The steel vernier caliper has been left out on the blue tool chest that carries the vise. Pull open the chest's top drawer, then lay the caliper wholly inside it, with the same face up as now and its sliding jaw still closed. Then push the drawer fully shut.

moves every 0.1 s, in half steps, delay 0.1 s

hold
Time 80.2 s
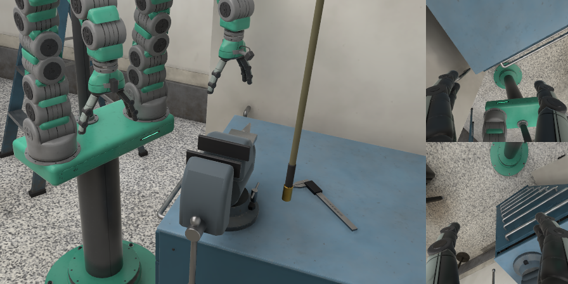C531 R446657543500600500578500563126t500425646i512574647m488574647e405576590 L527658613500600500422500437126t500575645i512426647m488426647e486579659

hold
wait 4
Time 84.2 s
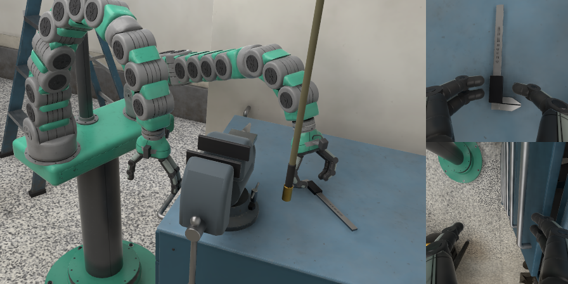C531 R476699537500600500595500467118t500432645i512567647m488567647e441598580 L586689528528590466410513459041t500531630i512473630m488473630e530640601

L500498498498500498500
R500500500
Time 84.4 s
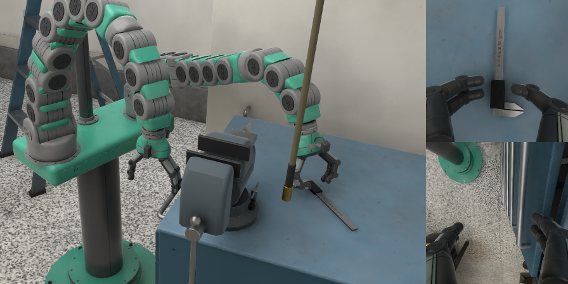C531 R476699537500600500595500467118t500432645i512567647m488567647e441598580 L586689528529589466410513459040t500530630i512473630m488473630e529639602

hold
hold
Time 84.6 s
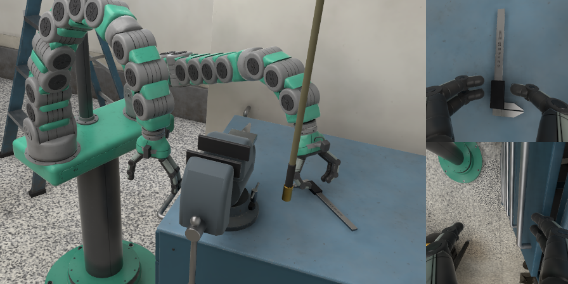C531 R476699537500600500595500467118t500432645i512567647m488567647e441598580 L587689528529589465410514459039t500529629i512473630m488473630e529638602

hold
R502514500 L500512500
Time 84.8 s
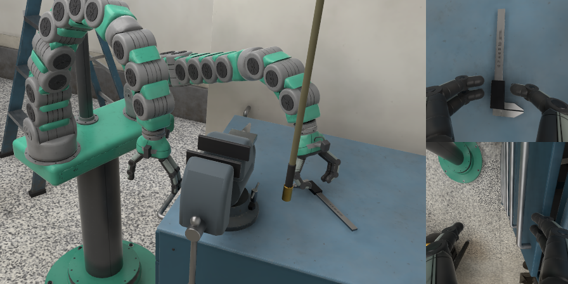C531 R476699537500600500595500467118t500432645i512567647m488567647e441598580 L587689528529589465410514459039t500529629i512473630m488473630e529638602

R502528500 L502524498
R500538500 L502526498
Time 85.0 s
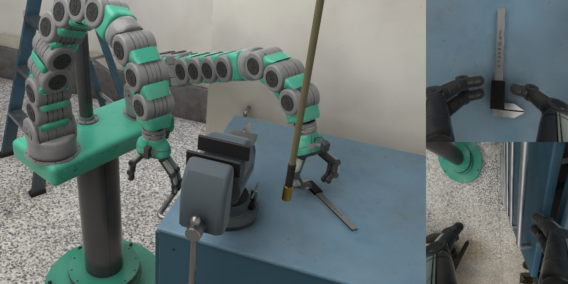C531 R476701537500600500595500467118t500432645i512567647m488567647e442599579 L587691528529589465410514459039t500529629i512473630m488473630e529638602

R500540500 L502524498
R500536500 L500514500
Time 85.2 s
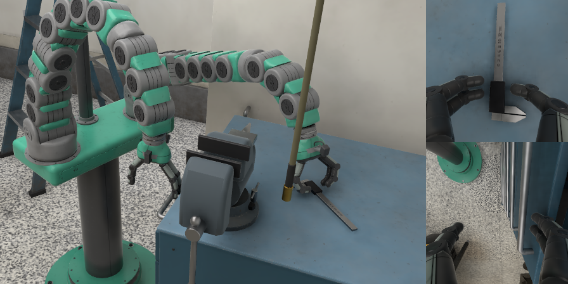C531 R476706537500600500595500467118t500432645i512567647m488567647e443601578 L587693527529589465410514459039t500529629i512473630m488473630e529638602

R498530500 L500506500
R498516500 Lt500500501
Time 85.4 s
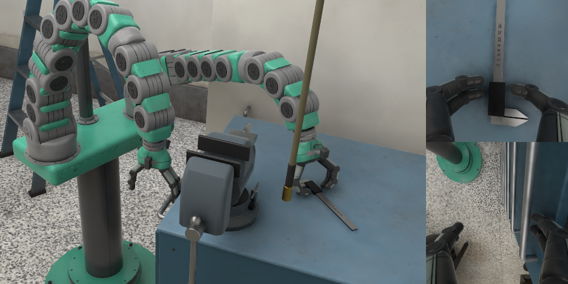C531 R476708537500600500595500467118t500432645i512567647m488567647e444602577 L587694527529589465410514459039t500528629i512473630m488473630e529638602

hold
hold
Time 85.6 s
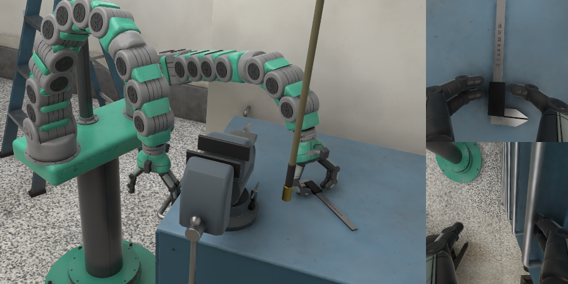C531 R476711537500600500595500467118t500432645i512567647m488567647e444603577 L587694527529589465410513459039t500528629i512473630m488473630e529638602

hold
R489500505 Lt500498501i500502500m500502500
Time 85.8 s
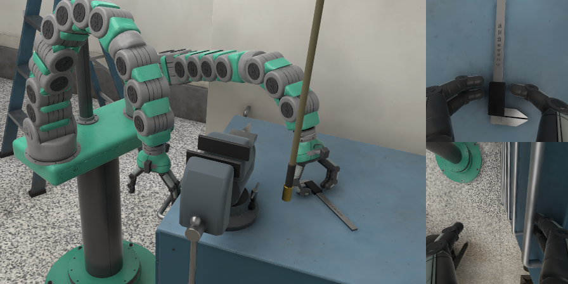C531 R476711537500600500595500467118t500432645i512567647m488567647e444603577 L587694527529589465410513459039t500528629i512473630m488473630e529638602

R477500509e490496513 Lt500496500i500505500m500505500
R471498511
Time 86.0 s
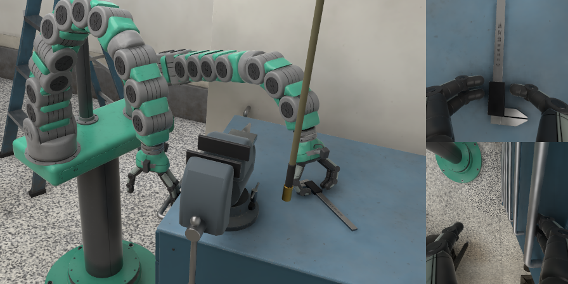C531 R474711538500600500594500467122t500432645i512571645m488571645e443603578 L587694527529589465410513459035t500527629i512474630m488474630e529638602

R464498512i500495502m500495502 Lt500497500i500505500m500505500
R454498517i500491503m500491503 Lt500498501i500505500m500505500
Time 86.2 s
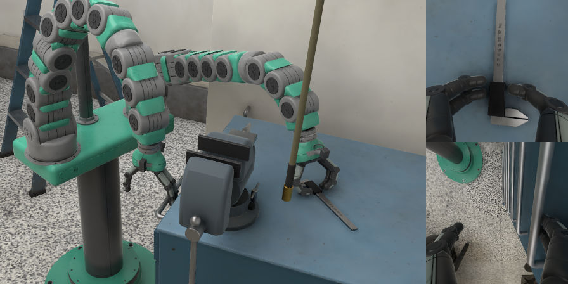C531 R471711539500600500594500467124t500432645i512573645m488573645e441602580 L587694527529589465410513459030t500525629i512477630m488477630e529638602

R439498521i500491503m500491503 L500504502t500498501i500505500m500505500
R422498527i500491503m500491503 Lt500498501i500505501m500504501
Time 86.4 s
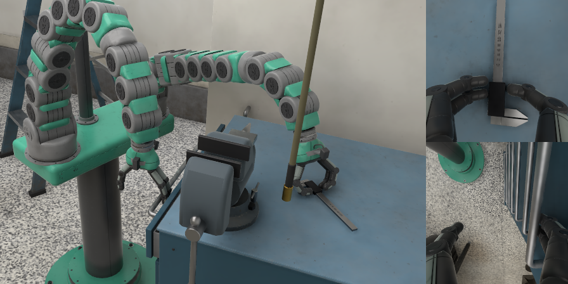C531 R465711541500600500594500467122t500432645i512571645m488571645e437600581 L587694527529589465410514459026t500523629i512480630m488480630e529638602

R410498532i500490503m500490503 Lt500497500i500505500m500500501
R401500535 L500504500t500496500i500505500
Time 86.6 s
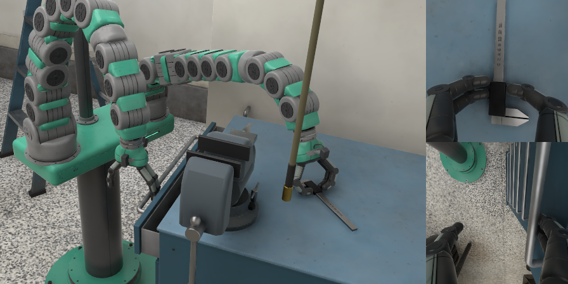C531 R455710544501600500594499467120t500432645i512570646m488570646e430598584 L587694528529589465410514459023t500522629i512483631m488481630e529638602

R399498535i500491502m500491502 Lt500501500i500505500m500499500
R401500535 Lt500499499i500503498m500502499
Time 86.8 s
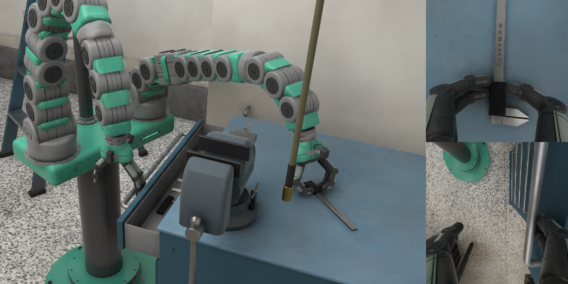C531 R445710548501600499594499467118t500432645i512567647m488567647e422596587 L587694528529589465410514459022t500521629i512483632m488481630e529638602

R401500535 Lt500496498i500505497m500505499
R404498533 Lt500493497i500506496m500506498
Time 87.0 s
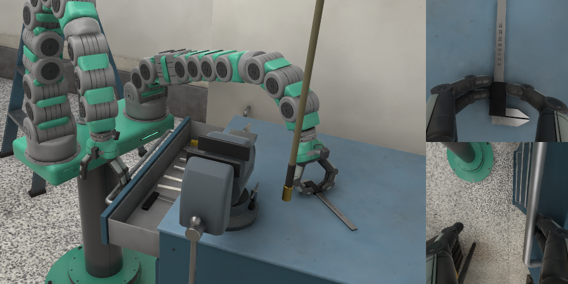C531 R434710551501600499595499467116t500432645i512565647m488565647e413595590 L587694528529589465410514459022t500522629i512484631m488482630e529638602

R404500533
R408500532m500496501e446494534 Lt500492497i500508496m500506498
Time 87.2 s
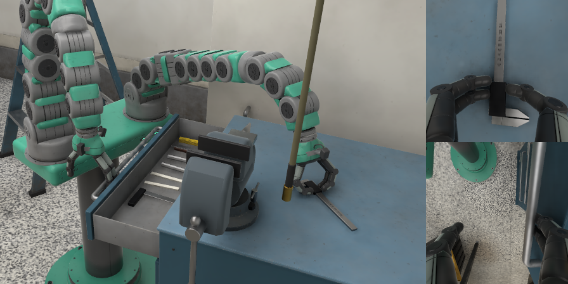C531 R424711555501600499595499467116t500432645i512565647m488565647e405593594 L587694528529589465410514459021t500521629i512484631m488482630e529638602

R418498529i500496501 Lm500506499
R437500523i500497501m500497501 L500500500
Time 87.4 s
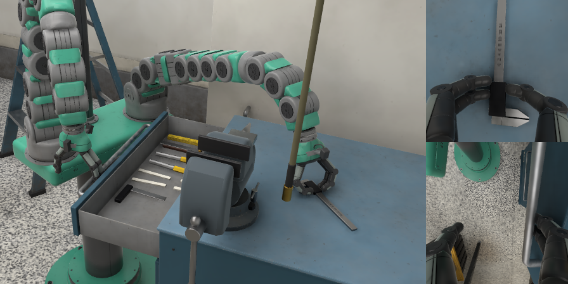C531 R415710558501600499595499467115t500432645i512565647m488565647e400593598 L587694528529589465410514459021t500521629i512484631m488483630e529638602

R460496514 L498498502
R481482506i500499500m500500501 L491498509500498500500t500493498i500507496m500505499
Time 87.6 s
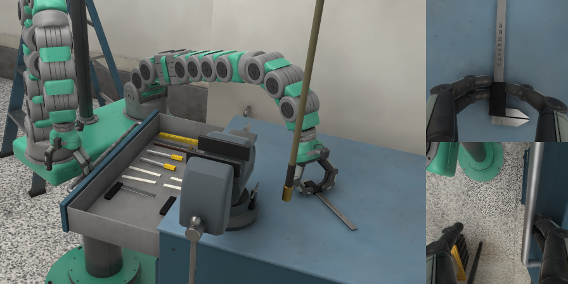C531 R410710560501600499595499467114t500432645i512563648m488563648e396593600 L587694528529589465410514459021t500521629i512484631m488483630e529638602

R496468502i500501500m500502500 L482498520500496500500t500495498m500503499
R502454500 L470498535500494500500t500494498m500504499
